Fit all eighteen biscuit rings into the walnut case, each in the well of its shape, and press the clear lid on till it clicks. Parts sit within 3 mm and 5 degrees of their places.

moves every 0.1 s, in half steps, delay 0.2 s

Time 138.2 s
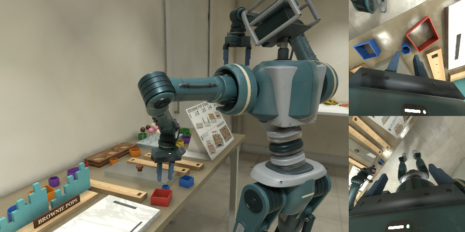C512 R572511558500600500590499544110e642469579 L489618490491600499411491456035e488522429

L503516499503498495500
L503524499503498495500
L503528499
L503528499501500498500
L501524498
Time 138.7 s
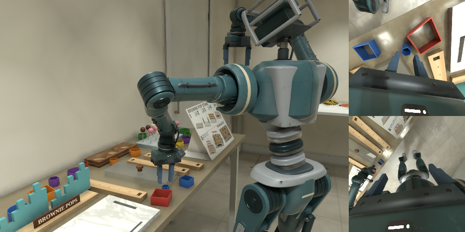C512 R572511558500600500590499544110e642469579 L489620490494600500411494455035e487522429

L500518500
L500512500
hold
hold
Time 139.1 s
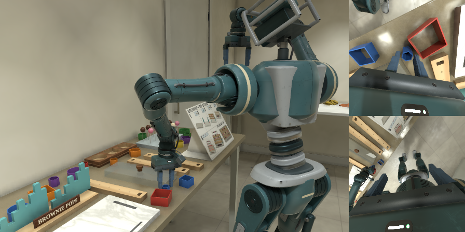C512 R572511558500600500590499544110e642469579 L489625490495600500411495455035e485524432

hold
L500500500500500500488
hold
hold
hold
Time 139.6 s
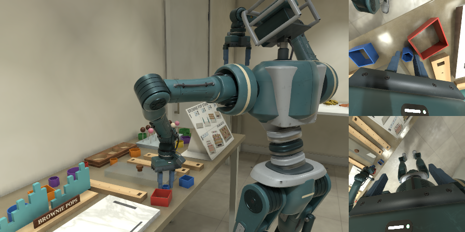C512 R572511558500600500590499544110e642469579 L489626490494600500411495455031e485524433

hold
L500500500500500500495
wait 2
L500492500
L500476500
L496452500500498500500e526492468
L491428500502494501500e538482456
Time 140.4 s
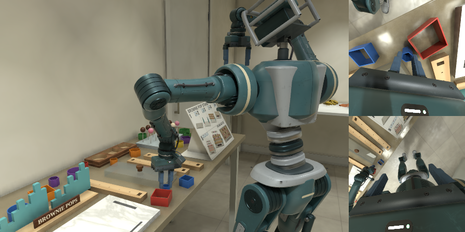C512 R572511558501600500590499544110e642469579 L489626490495600500411495455026e485524432

L480414500504488502500e546482453
L467410495504478502500e548482454
L452422495505468503500e542492462
L441448494505462503500
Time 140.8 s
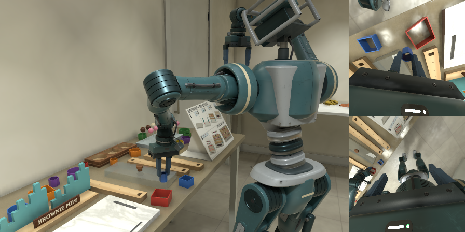C512 R572511558500600500590499544110e642469579 L487610490494600502414495449026e492520424

L436474494507462503500
L436490494507460503500
L436496494506460505500
L436500494506460507500
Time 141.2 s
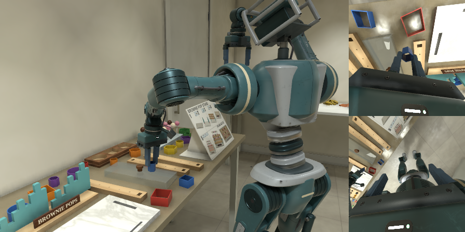C512 R572511558500600500590499544110e642469579 L475600489491600504430497429026e498519419

L438500495506462507500e493512506
L438500495504462506500e491516505
L439500493504460506500e489510508
L437500492504460506500e486506511
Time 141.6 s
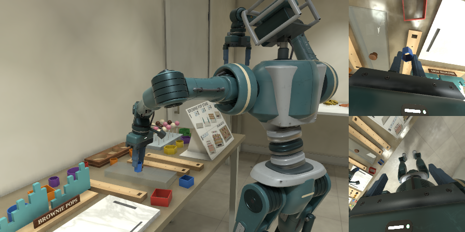C512 R572511558500600500590500544110e642469579 L462600487486599505453498412026e497520420

L439500493503462508500
L438500495503462508500
L438506495503462508500
L438510495503462508500
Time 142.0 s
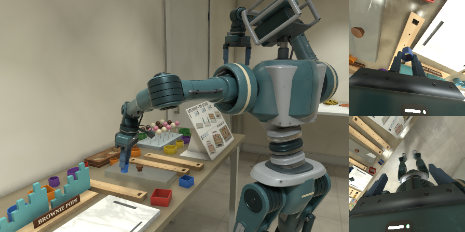C512 R572511558500600500590499544110e642469579 L449600486480598503480499402026e494522422

L445516494500464509500
L453522496501470507500
L466526497500478504500
L479528497501488503500
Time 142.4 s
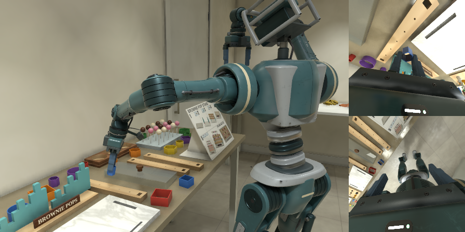C512 R572511558500600500590499544110e642469579 L438602485476597499504500400026e490524426

L492520498
hold
L500502500499500502500
hold
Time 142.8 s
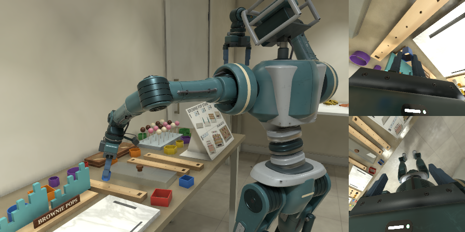C512 R572511558500600500590499544110e642469579 L433607484474596497514500401026e487524430

hold
hold
B501500497
B504501488
B508502475
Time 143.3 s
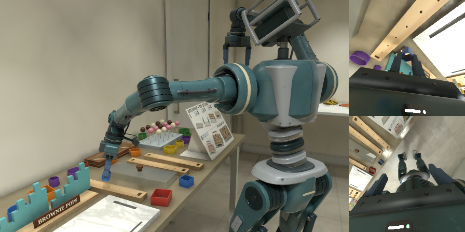C512 R572511558500600500590499544110e642469579 L433608484473596496514500401026e486524430

B513503461
B517503449
B520503438
B522503430
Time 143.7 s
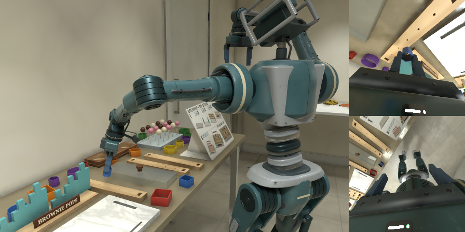C512 R574511562500600500592499538110e646469579 L431607498473596498508500400026e481524440

B524503425
B526504422
B526504420
B525504422
